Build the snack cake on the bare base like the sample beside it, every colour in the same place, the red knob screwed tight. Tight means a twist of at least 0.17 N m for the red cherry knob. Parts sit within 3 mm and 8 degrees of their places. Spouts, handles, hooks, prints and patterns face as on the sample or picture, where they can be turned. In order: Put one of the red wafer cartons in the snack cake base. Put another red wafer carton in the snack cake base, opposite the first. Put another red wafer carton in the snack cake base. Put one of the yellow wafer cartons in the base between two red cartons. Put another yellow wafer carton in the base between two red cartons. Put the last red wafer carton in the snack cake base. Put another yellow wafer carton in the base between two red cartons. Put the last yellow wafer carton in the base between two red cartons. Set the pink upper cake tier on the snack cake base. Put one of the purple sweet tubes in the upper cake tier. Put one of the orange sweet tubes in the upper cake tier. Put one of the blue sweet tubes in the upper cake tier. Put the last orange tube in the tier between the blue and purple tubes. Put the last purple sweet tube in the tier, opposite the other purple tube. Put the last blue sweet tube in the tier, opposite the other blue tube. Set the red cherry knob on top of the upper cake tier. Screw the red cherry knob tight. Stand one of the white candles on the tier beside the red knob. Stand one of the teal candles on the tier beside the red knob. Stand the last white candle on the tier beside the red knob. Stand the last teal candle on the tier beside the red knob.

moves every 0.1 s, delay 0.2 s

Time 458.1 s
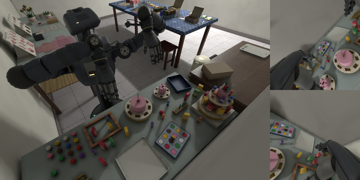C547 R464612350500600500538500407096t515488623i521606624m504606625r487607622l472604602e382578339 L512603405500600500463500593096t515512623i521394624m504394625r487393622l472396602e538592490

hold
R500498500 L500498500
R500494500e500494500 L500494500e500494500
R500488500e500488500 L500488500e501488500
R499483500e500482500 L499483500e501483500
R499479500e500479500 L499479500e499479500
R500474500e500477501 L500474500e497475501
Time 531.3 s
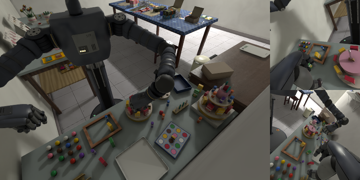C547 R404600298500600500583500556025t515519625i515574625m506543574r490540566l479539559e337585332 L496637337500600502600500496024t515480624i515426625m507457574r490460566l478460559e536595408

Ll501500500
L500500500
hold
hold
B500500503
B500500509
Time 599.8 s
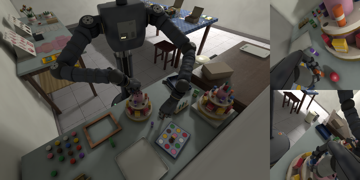C547 R486648380499600502578500563014t514532625i524560626m506560625r490543556l478542551e393600377 L533674352500600500574500568009t515466624i524444626m506441625r490457556l478458551e581612439

R501495501t501496500m500505500r500497503l500498504 L500479499500499499500
R500489501r500499505l500499503 L499465500499497499500
R498482499r500499503l501498503 L498454501499495499500e513478500
R495474495500501500500i500500499r500500502l501498503 L496449501500494498500e512474498
R486474485500503500500r500500502l501499503 L493448502500493498500e509475496
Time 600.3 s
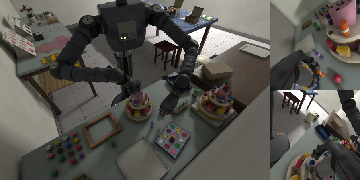C547 R486643380499600502578499563025t515527625i524567626m506566625r490541560l478540555e393598376 L533660352501600499570500571009t515466624i524444626m506441625r490457556l478458551e586606439

R475479474500504500500r500500502 L489448503500492498500
R468485467500505500500r500500502 L484449504500491497500
R465490463500506500500r500500502l500500502 L478451505500491497500
R466495464499507500500r500500502 L470457507500491497500
R469498467499506500500r500500502e483490507 L463465510500491497500
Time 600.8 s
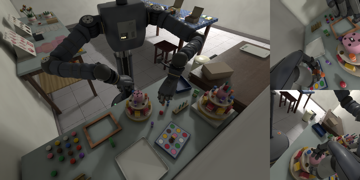C547 R472633365500600502583499556025t515527625i524567625m506566625r490541563l479539558e383592380 L526631354506600499558497581009t515466624i524444626m506441625r490457556l478458551e588592435

R474499472500505500500e488492505 L455477512500491497500
R478499476500505501500r500499501 L450489513500491498500
R477501475499505501500 L448499514501491498500e471493474
R472501470499505500500 L449505514501491497500
R468502467500506500500 L451512513500492497500t502488497i498508497
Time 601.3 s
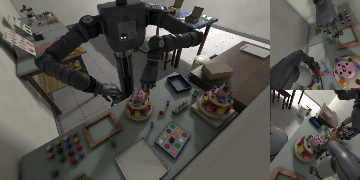C547 R457632350499600501588500547025t515527625i524567625m506566625r490540566l478538560e376589383 L502621361511599500543495590009t515466624i524444626m506441625r490457556l478458551e576586422

R466504464500506500500 L454522512500493498500
R467507465499506500500 L465533510501494498500
R471510468499505500500 L480539506500495499500
R479512476499503501500 L491535503500496500500
R490512488499502501500 L497525501500498500500
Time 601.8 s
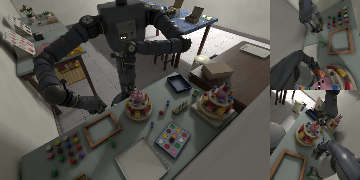C547 R438635332501600501593499537025t515527625i524567625m506566625r490540566l478539560e374589384 L481635368516599503531493595009t515466625i524444626m506441625r490457556l478458551e558592414

R496508495 L500513501
R498503499 L500505501
hold
hold
hold
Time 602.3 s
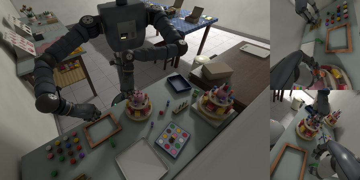C547 R435639328500600500594500535025t515527625i524567625m506566625r490540566l478539560e375590384 L480642368516599503529493595009t515466625i524444626m506441625r490457556l478458551e557597415

L501502501500500499500
L501504501e499497499
L500504501501500499500
L500503500
L499502500500500501500
L499501500499500503500
